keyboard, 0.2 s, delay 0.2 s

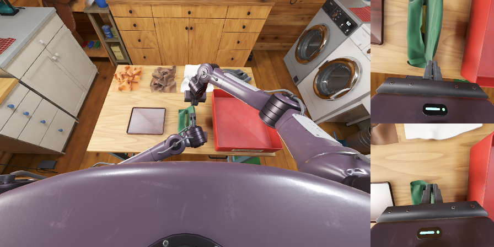R 47 648 461, -4 97 24, 100 4 0, 6. L 43 647 245, 3 94 34, 100 -3 -1, 2. Base. Head 0 63. Camera 735, 0 89 45, 100 0 0

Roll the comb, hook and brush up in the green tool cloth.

R> a11 r5 s1 i1 j1 x1 L> a11 r5
